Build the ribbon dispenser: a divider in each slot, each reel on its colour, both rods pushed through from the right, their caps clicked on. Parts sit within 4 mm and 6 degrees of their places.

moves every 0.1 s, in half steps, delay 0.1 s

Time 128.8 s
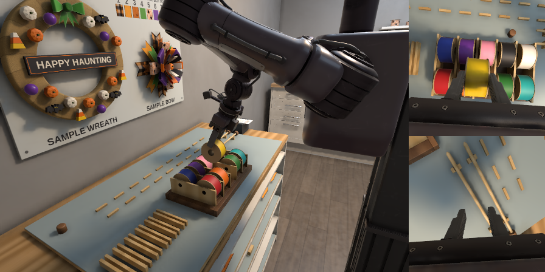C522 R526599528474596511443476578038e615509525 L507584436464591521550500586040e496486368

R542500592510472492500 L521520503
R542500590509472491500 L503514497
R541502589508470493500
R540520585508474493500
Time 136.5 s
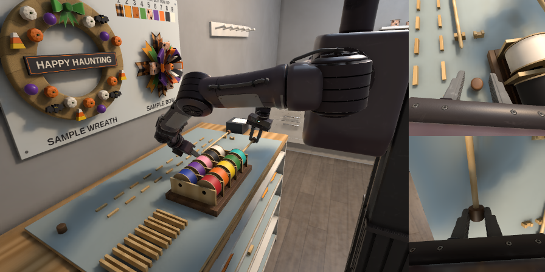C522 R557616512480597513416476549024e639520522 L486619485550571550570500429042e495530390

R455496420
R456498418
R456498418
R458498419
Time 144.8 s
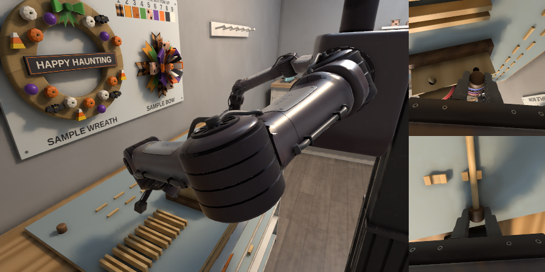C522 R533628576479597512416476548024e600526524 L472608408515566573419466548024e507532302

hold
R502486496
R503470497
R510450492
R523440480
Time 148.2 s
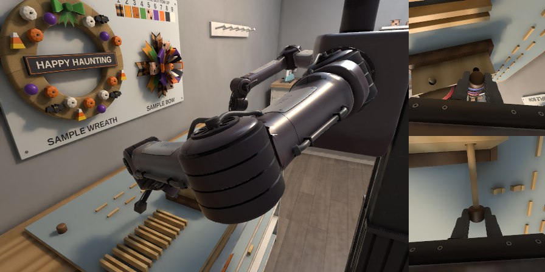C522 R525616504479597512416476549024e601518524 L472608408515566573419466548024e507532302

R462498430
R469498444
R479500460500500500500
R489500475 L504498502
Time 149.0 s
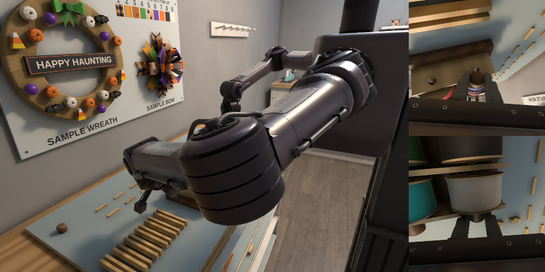C522 R514617485479597512416476548031e582519517 L472608408515566573419466548024e507532302

hold
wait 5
R503498503
hold
hold
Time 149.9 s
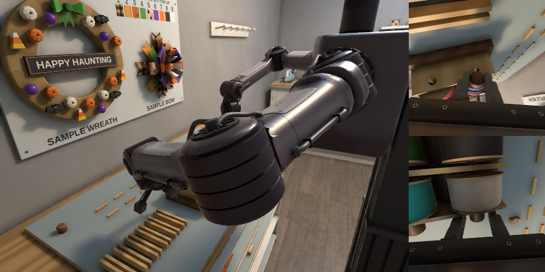C522 R514617485479597512416476548038e583519517 L472608408515566573419466548024e507532302

hold
R509502513
R515504525499500502462
R518506528
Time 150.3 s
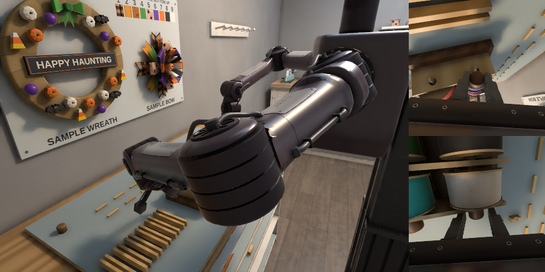C522 R514617486479597512416476548038e584519518 L472608408515566573419466548024e507532302

R515504525 L504500502
R509502513 L500512504
R505500504 L498524508500498500500
L500534513
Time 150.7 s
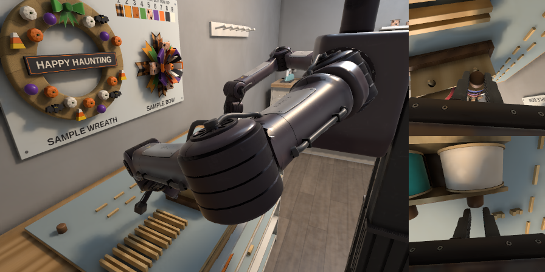C522 R517618491478597512416476548013e588519520 L472610409515566573419466548024e506533302

L501538518
R502498496 L506524520
R498498495 L510506522
R499498493 L511498518
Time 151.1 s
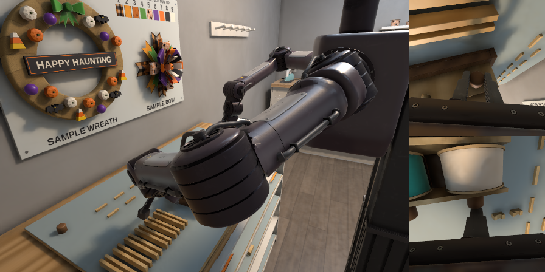C522 R517618491479597512416476548000e588519520 L472616413515566573419466547024e504537306

R499498493500502500500 L510498516
R499498493 L509498513e491498511
R499500493 L509498509
R497500492 L509498509
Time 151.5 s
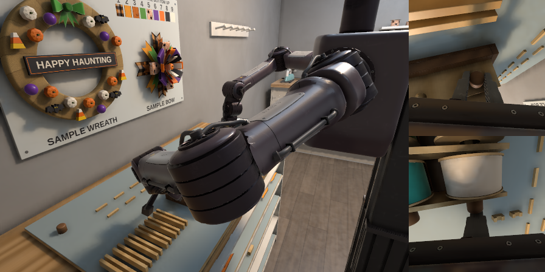C522 R516618490479597512416476549000e587519519 L473616415514567573419466547024e503537307

R496500489 L511498514
R495500487 L514498517
R492500483 L516498518501502498500
L517498521
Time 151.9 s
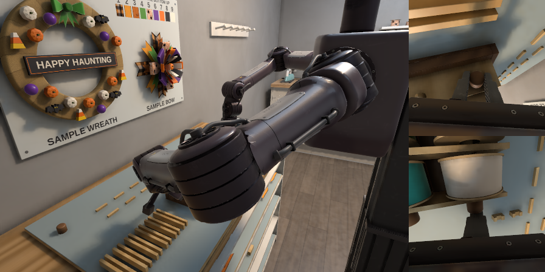C522 R516618490480597513416476549000e586519519 L474616416513567573418466546024e503537307

R491500481 L519498522
hold
hold
R492500483 L516498518
R495500487 L512498512
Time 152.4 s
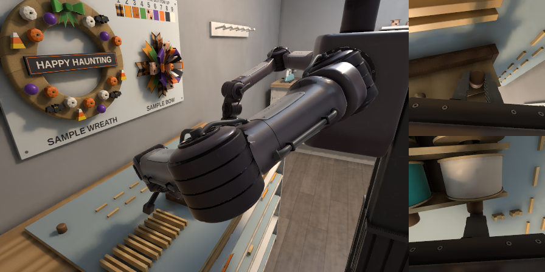C522 R516618490480597514416476549000e585519519 L474616416513568572418466546024e503537307

R497500492 L509498509
R500500496 L505498504
R501500498 L504498502
R502500501 L503498499
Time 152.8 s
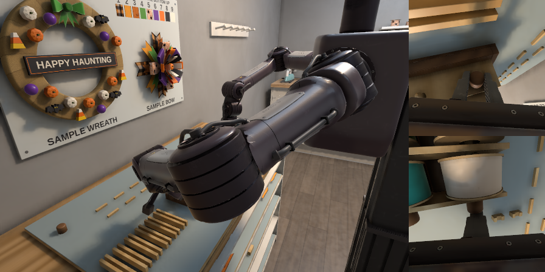C522 R516618490479597513416476549000e586519519 L473616416514567573418466547024e503537307

R504500502
hold
hold
hold
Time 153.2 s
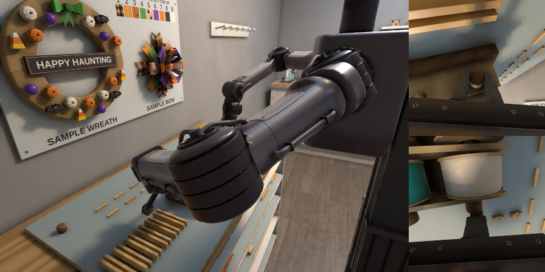C522 R516618490479597512416476549000e587519519 L474616416515567573418466547024e503537307

L502498501500500500518
hold
hold
hold
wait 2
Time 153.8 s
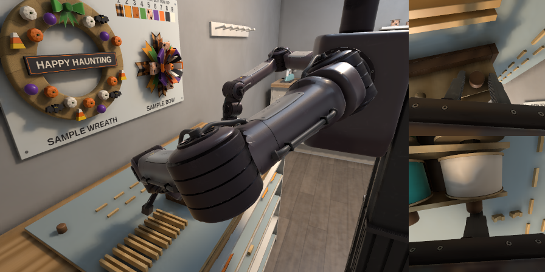C522 R516618490479597512416476549000e587519519 L473616416515567573418466547042e503537307

R510498502 L502492492
R520498509 L500482480
R541498501 L479478468492502507500
R566500475 L448484461478504519500
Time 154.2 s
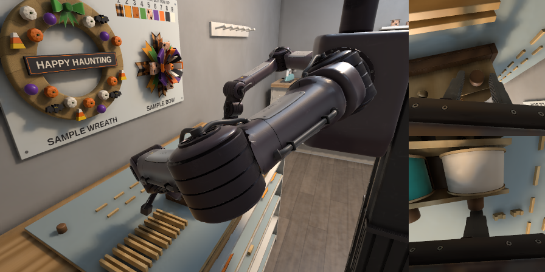C522 R517618490479597512416476549000e589519520 L473615414515567573418467547042e504536306

R581500458 L422496460468506527500
R580500455e523498508 L409506467463508529500
R561500464 L405512472459508532500
R534500474 L403514471458508534500
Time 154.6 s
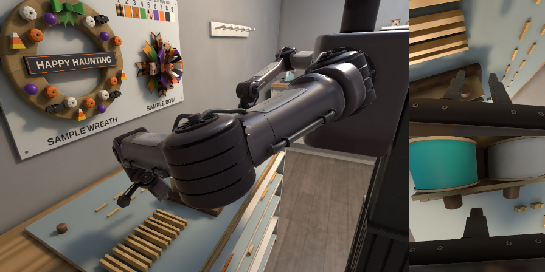C522 R533618483478597512416475549000e596519523 L457614405504582557427464558042e500533310

R516500483 L402514468458508534500
R506498492 L404510469458508534500
R503498497 L404508469458508534500
L404508469458506534500e470488574
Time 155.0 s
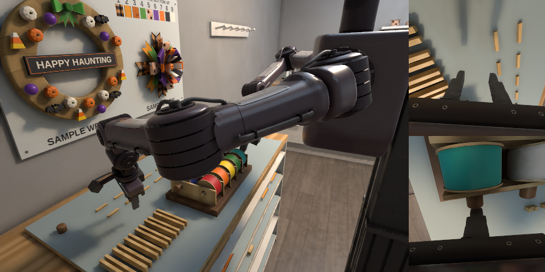C522 R537618479479597512416476549000e596519523 L436617399485594530440467573042e492532323

L404506469458506534500
L402504468458508534500
L402504468458508534500
L401504470458508534500
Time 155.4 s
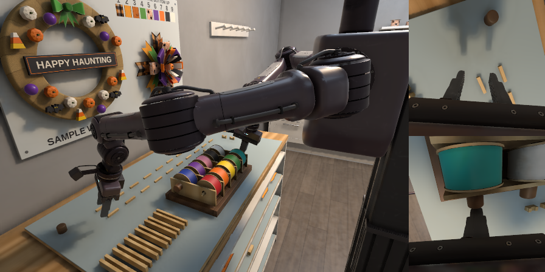C522 R538618479479597512416476549000e596519523 L414618392463593502451478585042e487530338

L407502473460508534500
L413502473463506532500
L431500477470506526500
L456498486478504519500
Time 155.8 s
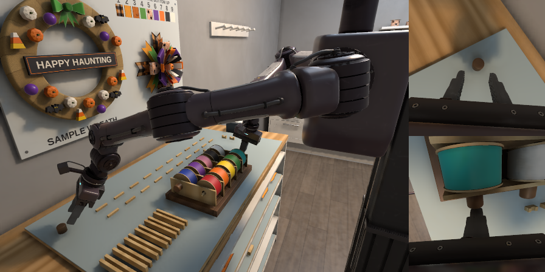C522 R538618479479597512416476549000e596519523 L395619387444581482459492591042e486533356

L477496492488502512500
hold
hold
hold
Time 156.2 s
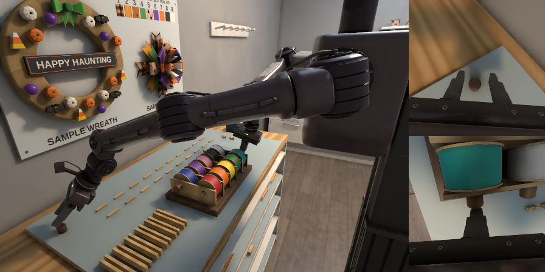C522 R538618479479597512416476549000e596519523 L386619384435571473461500592042e488537363

hold
hold
L504498500
R501500498 L506496501
hold
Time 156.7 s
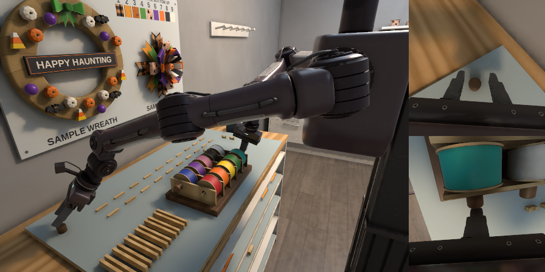C522 R538618479479597512416476549000e596519523 L386619384435571473461500592042e488537363

L505496498
hold
hold
L503506497
L504516495498502499500
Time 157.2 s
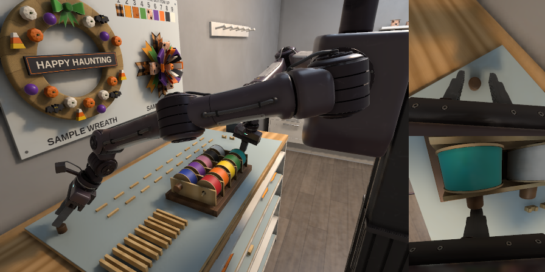C522 R537618479479597512416476549000e596520523 L386619384434571473461500592042e488537363

L506530496
L506536496
L505528498
L505514498500500500460
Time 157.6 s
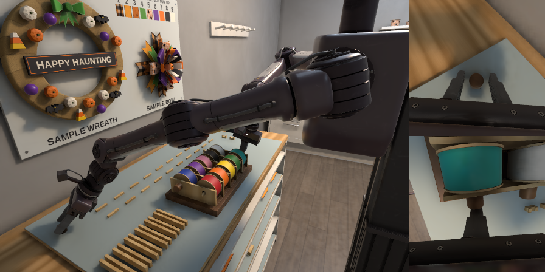C522 R537618479479597512416476549000e596520523 L386626384435571473462501593042e489542367

L505506498500500500460
L507500499500500500460
L508496497500500500462
hold
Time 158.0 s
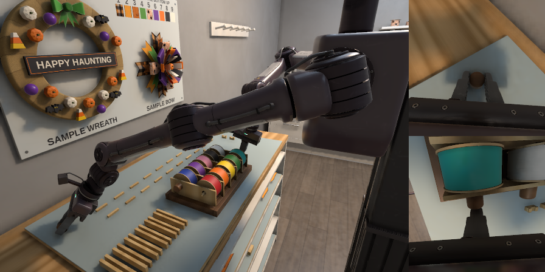C522 R537618479479597512416476549000e596520523 L386628384435571473462501593025e491545371

hold
hold
L508496497
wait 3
L508480497
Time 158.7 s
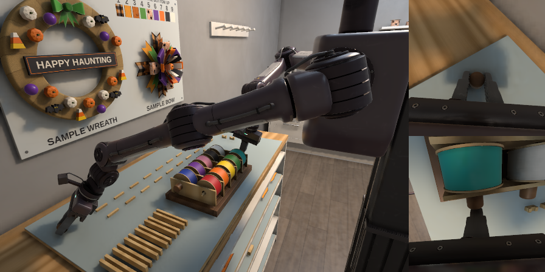C522 R537618479479597512416476549000e596520523 L386628384435571473462501593025e491545371

L514466498503500499500
L534462498510498493500
L557470500517496486500
L574474501524496480500
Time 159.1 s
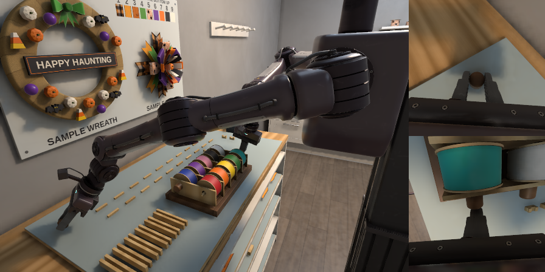C522 R537618479479597512416476549000e596520523 L389624384436573475462499592025e487538361

L592482505531494475500e499464411
L609488508536492470500e508474411
L614488510538492469500e515486414
L614488510538492469500e522490413
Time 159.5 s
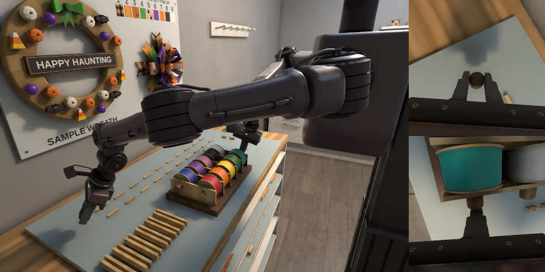C522 R537618479479597512416476549000e596519523 L405620385449585487458488590025e487529339

L614488510538494469500
L614486510538494469500
L616484511539492467500
L616484511539492467500
